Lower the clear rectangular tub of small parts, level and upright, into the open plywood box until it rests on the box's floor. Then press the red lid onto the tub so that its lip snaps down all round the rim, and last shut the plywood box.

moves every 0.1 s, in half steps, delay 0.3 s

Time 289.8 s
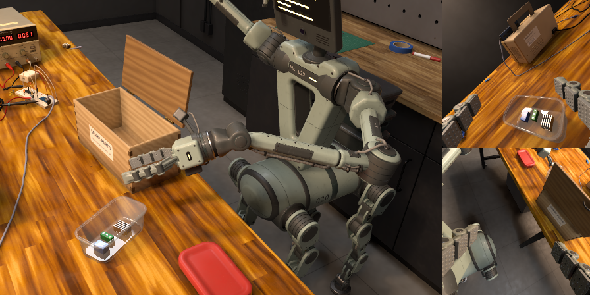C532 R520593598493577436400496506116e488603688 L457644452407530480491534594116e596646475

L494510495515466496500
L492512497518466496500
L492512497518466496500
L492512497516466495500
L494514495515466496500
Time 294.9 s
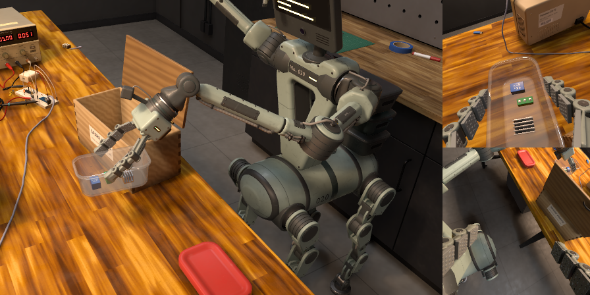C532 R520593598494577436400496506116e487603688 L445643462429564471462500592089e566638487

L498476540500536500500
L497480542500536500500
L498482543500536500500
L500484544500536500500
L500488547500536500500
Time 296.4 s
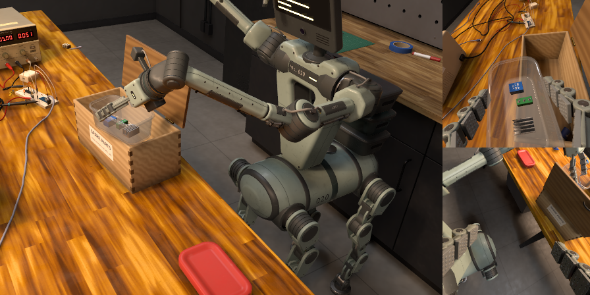C532 R520593598493577436400496506116e487603688 L444632503440564549564500577089e553633497

L477502590500510500500
L481502570500504500500
L487500545501502498500
L493498520
hold
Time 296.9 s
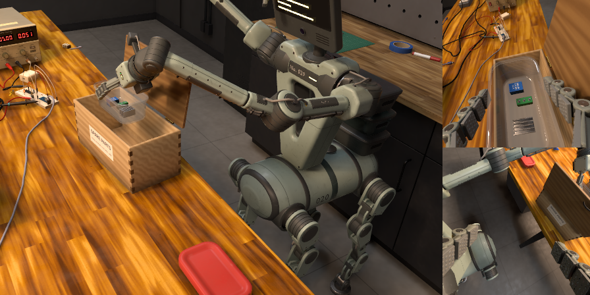C532 R520593598494577436400496506116e487603688 L439633529451564559577500564089e544632507

L500500500
hold
L500502500
L500518500
L500540500
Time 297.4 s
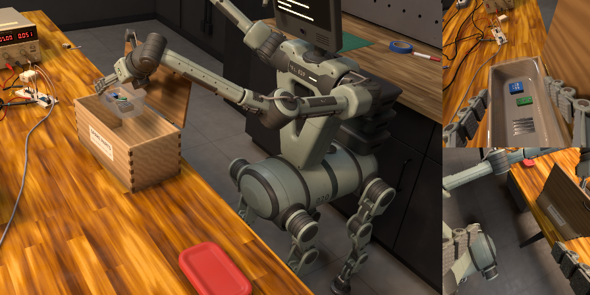C532 R521593598493577436400496506116e487603688 L438633533452564559577500563089e542632509

L500560500502500501500
L499570502
L499572502
L499566502
L499564502
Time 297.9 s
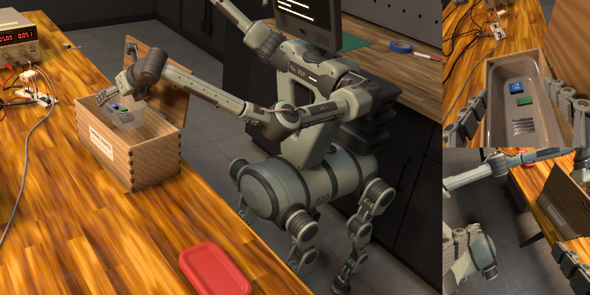C532 R520593598494577436400496506116e487603688 L438643533451564559577500564089e544639506

L499562502
L499558502
L499550502
L499538502
L500526500
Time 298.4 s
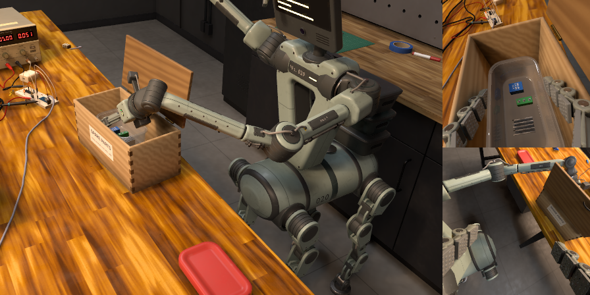C532 R520593598494577436400496506116e487603688 L437661534451564560577500564089e546652502

L500512500
hold
hold
L501504498500500500510
L501504498500500500504
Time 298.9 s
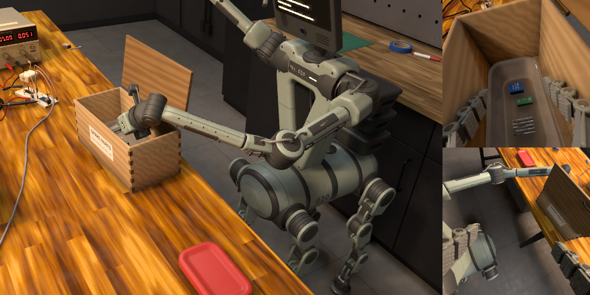C532 R521593598493577436400496506116e487603688 L437669534451564559577500564089e548657502

L501500498
L500482500
L500456497
L506422492
L513412485498498499500
L519408477498496499500
L524412468500492497500
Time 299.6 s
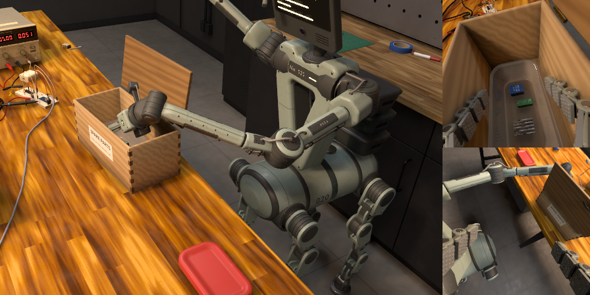C532 R520593598494577436400496506116e487603688 L437665534451563560577500564093e547655502

L527440456500480497500
L529472450498470496500
L530490445496466495500
L529492447497464493500
L528492448499464494500
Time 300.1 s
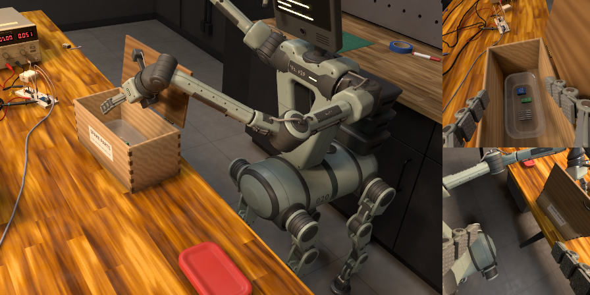C532 R521593598494577436400496506116e487603688 L443642526447565555571499570093e550642498

L529494447499466494500
L530494445497466493500
L529494447496464495500
L528494448496464495500
L526496450499466494500
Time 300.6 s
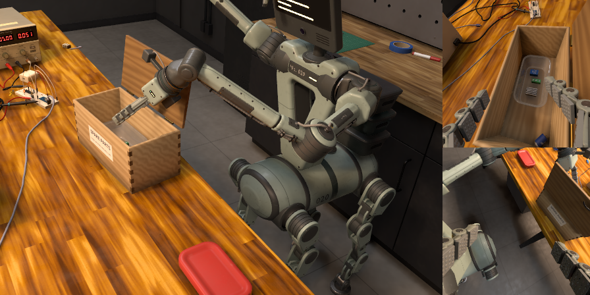C532 R521593598494577436400496505116e487603688 L451640511435569533543498590093e563641488

L525500452500466493500
L526502454500464493500
L525502456499464494500
L524506460499464494500
L521510461500464493500
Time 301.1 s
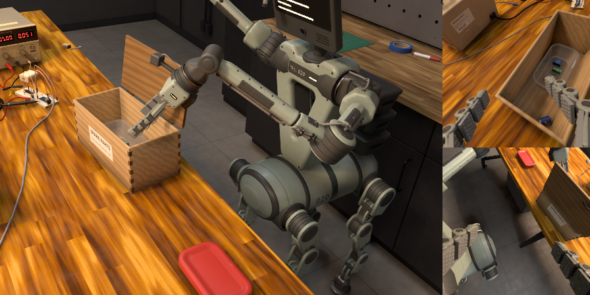C532 R521593598494577436400496506116e487603688 L459639497432573508510498599093e572638483

L519510464502466494500
L519512467502464494500
L521516468502464494500
L518516469504466495500
L518516469504464495500
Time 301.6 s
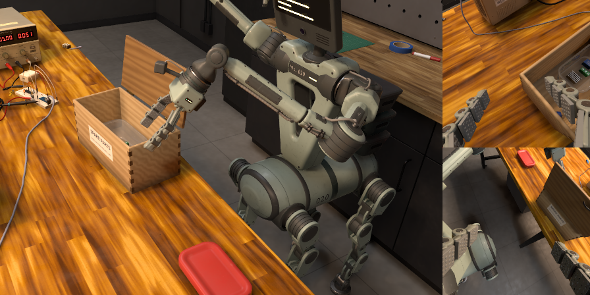C532 R521593598494577436400496506116e487603688 L465640486437576487478498598093e576635482

L518516471502464494500
L518516471502464494500
L517516470505464494500
L518518469505464494500
L518518469504466495500
